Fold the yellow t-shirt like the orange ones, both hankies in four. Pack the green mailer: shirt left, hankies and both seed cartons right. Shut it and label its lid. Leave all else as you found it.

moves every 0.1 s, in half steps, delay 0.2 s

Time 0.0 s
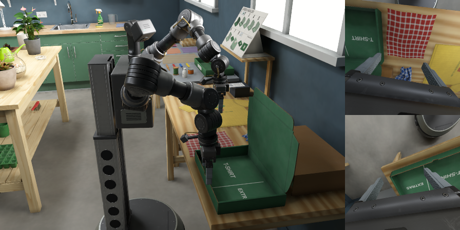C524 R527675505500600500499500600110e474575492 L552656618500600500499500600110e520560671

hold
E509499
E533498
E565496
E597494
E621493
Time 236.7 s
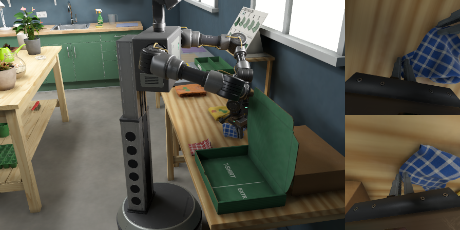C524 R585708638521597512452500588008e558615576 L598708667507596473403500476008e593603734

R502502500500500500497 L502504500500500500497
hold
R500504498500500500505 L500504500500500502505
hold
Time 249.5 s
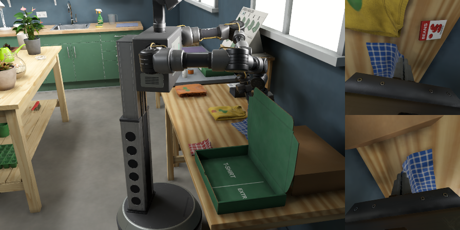C524 R617682640523597509404524486002e565590590 L609682689526596491596476514002e593587749

L507506503
hold
hold
hold
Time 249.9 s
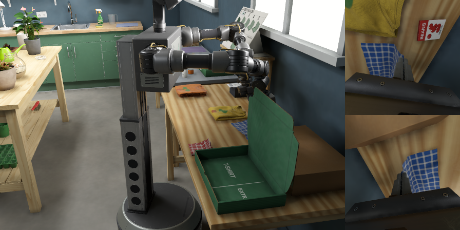C524 R619684640524597509404525486002e565592591 L611683689527596492596475514002e593588749

R497502495498498498500 L494502501
R494504493499498496500 L489506498502498498500
R490506492499498496500 L483508495
R486508491499498496500 L478508492503496495500
R480512490499496494500 L470512492503494495500
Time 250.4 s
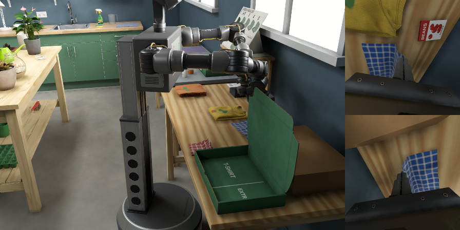C524 R617684640526596510405527485002e565592589 L609684689528596492595474515002e593589748

R477514488498496492500e493500477 L465516491503494495500
R477518488498496492500 L463518489503494495500
R477520488498494492500 L463520489505494495500
R475524489498494492500 L465524491505494495500
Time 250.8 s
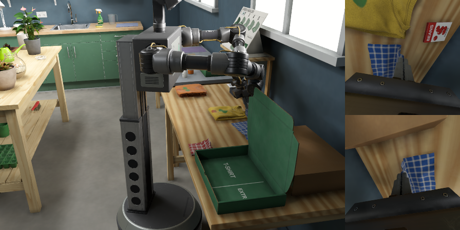C524 R613687638530595510407531482002e563593585 L603687686531595494594470518002e594592741

R473526487498496492500 L469526490503494495500
R473528489496496493500 L469528490503494493500e496518450
R475528489496496493500 L470528492505494493500
R476530491499496494500 L470530492505494495500
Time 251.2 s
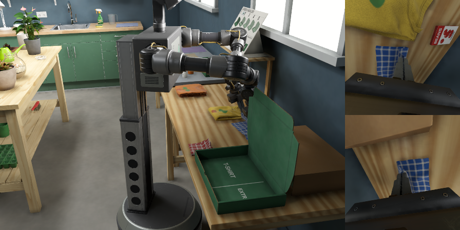C524 R608693636535593510409536479002e562596580 L596693684535594498592466521002e593596732

R478534490499498494500 L472532491503494495500e491518447
R480536490499498494500 L476534493503496493500e490508441
R482538489499500494500 L480534494505498493500
R486532493501500496500 L485532495
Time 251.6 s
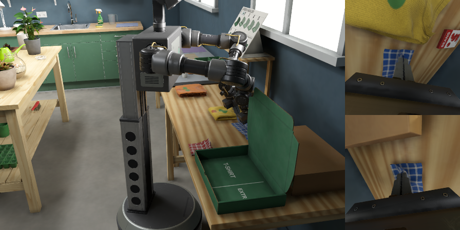C524 R603699634538592510411539477002e560602577 L590699682539592501589462524002e591599721

R487528495 L487528496504500497500
R491522496500500498500 L491520498504500497500
R495516495 L494514499
R497508496500500498500 L496508499
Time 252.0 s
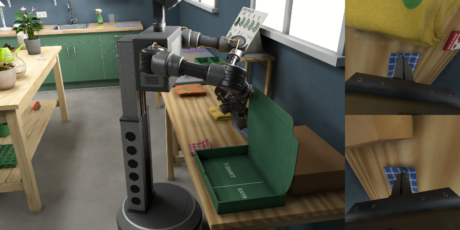C524 R600705633540591511412541477002e559607575 L588705681542591504588459523002e590604715

hold
L500500502
hold
hold
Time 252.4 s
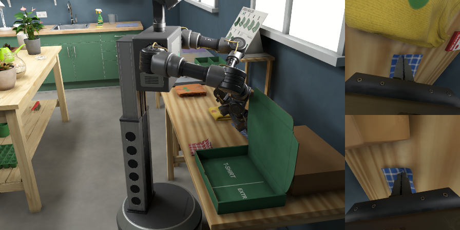C524 R600706633541591511412542477002e559607575 L587706681542591504588458523002e589605714

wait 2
R502502498498496500500 L500500502502502500500
R502502500496494499500 L500500502502506500500
R502500500494490499500 L500500502504510501500
R500500500492486500500 L502500502507514503500
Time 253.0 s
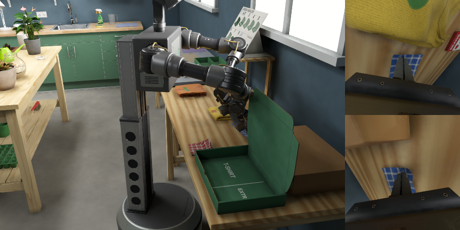C524 R600706633540591511413542475002e559607575 L587706681542591504588458522002e589605714

R502500500490482500500 L502498502509518504500
R502500500488478500500 L502498502509520506500
R502500498488476500500e509480514 L500498500509522506500
R502500498488476500500 L500500502509522506500
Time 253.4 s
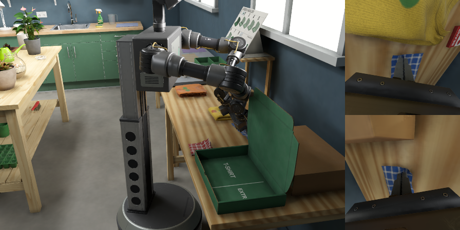C524 R600706633540591511415541466002e559606576 L587706681541591503590459512002e590605715

R502498500488476500500 L500500502509522506500e503486504
R504498499486476501500 L502500502509524506500
R502500498486476501500 L502498502509524506500
R502500498488476500500 L500500502511524506500
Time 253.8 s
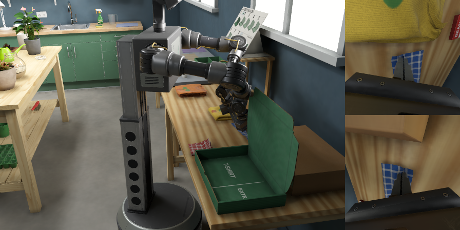C524 R600706634537592510423537447002e561602580 L588706681537593503593463493002e590602716

R502498498488476500500 L500500502511522506500
R502498498486476501500e504498507 L500500502509522506500
R502500498486476501500e501508504 L503498504509524506500
R502500498488478500500 L501498504509524506500e502498510
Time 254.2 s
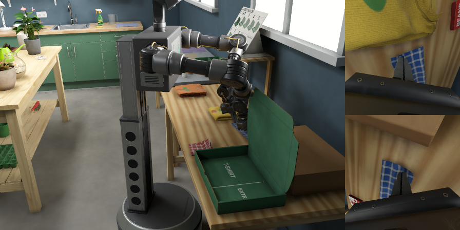C524 R600706634536593508433532432002e562601582 L588706681534594503591468476002e590601717

R504500497488480500500 L501500504509520504500e502508512
R503500495490482500500 L501500504509516504500
R501500496492486500500 L501500504507512503500e502508508
R499502496492490500500 L501500504507510503500
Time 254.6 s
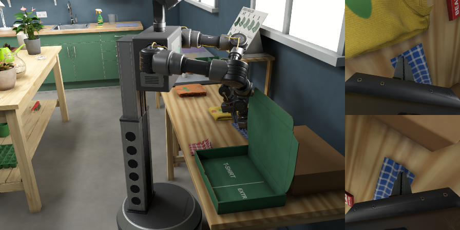C524 R601706634534594507444526421002e563601583 L588706681531595503588472460002e591601719

hold
hold
hold
R500502492498500500510 L497500505500500500510
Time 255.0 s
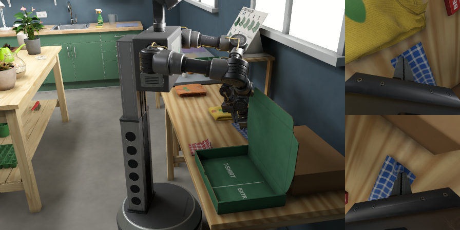C524 R601706634534594506449524417002e563601584 L588706681530595504586475455002e591602719

R498502490498500500511 L495500505500500500511
R496500491 L493498506
R493498493500500500509 L491496504502500500509
R494498489 L489496504
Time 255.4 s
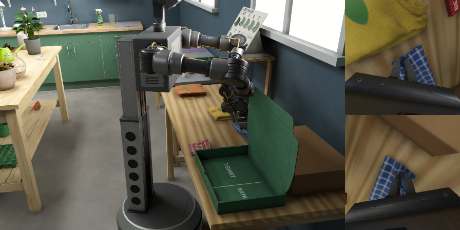C524 R600706633534594505449523417013e563601583 L587706682530595504586475455013e591602720

R494498489500500500504 L489498504500500500504
R494498493 L491500504
R495498495 L495500503
hold
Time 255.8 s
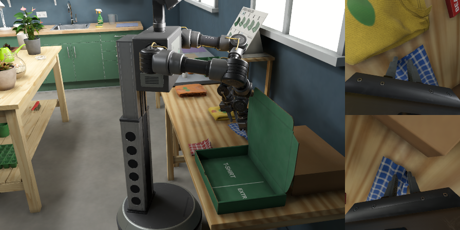C524 R599705631534594505449523417026e562600581 L585705683531595504586475455026e591602719

hold
hold
R498492498 L496490503
R498482498 L495480503
R495470497 L493470506
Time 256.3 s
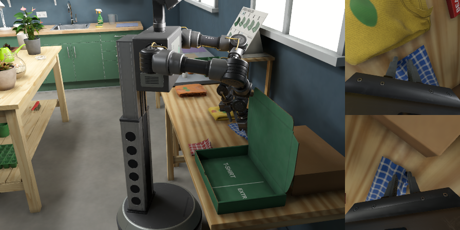C524 R599705630534594505449523417026e562600580 L585705683531595505586475455026e591601719

R494462499498498500503 L492462510500498500504
R495460505496490503500 L494456520497492505500
R499462515493482507507 L498454531491484508507
R505470524492474510500 L506458542486478511500
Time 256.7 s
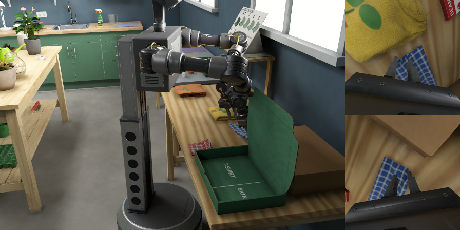C524 R598699630534594505450522417026e562594579 L583699684530595504586475456030e592596722

R510474531490470510503 L510462547484474513504e508466598
R510478531488468511500 L510464549483472516500e502468610
R511478533488468511503 L506468550483472516504e496476609
R509482535490466510500 L504470552484474513500e489478608
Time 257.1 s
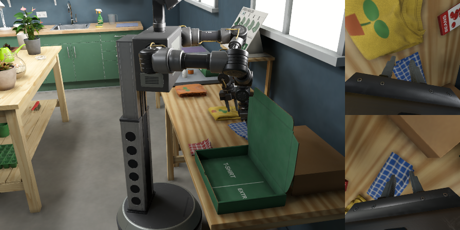C524 R599693635527596505465514407036e564588586 L585690693522598499594478473038e593588741

R511484536491466508500 L505474554488476513503e484484601
R512488538493466506500 L503478556490478510500e480488592
R514490540493466506504 L500482559492480510500
R514490540493466504500 L500484559493480507500
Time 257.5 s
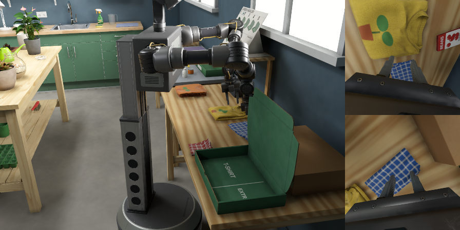C524 R601689642519598503488506401039e566585596 L586684704514599493599486493045e590585762

R512494540493466504500 L498486560493480507504
R511494536495470503500 L496488552495482507500
R511494533496476503500 L497490544495486507500
R507496523496482503500 L498492533497490505500
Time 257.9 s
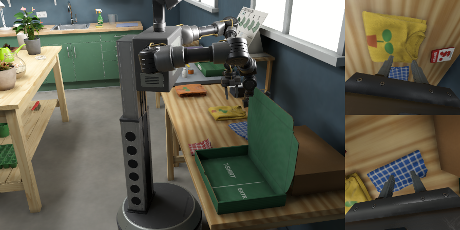C524 R604688649516599502510501400043e567583604 L586681715510599489599491506049e586584775

R505498515498486502503 L500494522498492502500
L500498510
hold
R500500500
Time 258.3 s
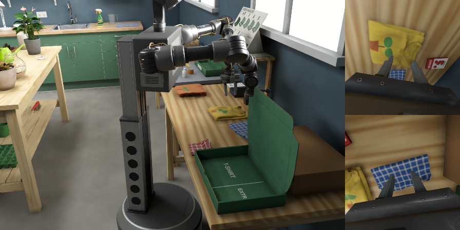C524 R606687655513599502525499403046e567583611 L585679723508599487599494515049e581584786

hold
hold
hold
hold
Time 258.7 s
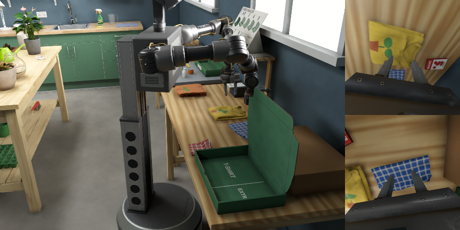C524 R606687655513599503525499403046e567583611 L585679722507599487599494515049e581584786

hold
R496504503498500500500
R495508507498500502503
R493514516499498504500 L500500502498500500500
R490520520499498504506
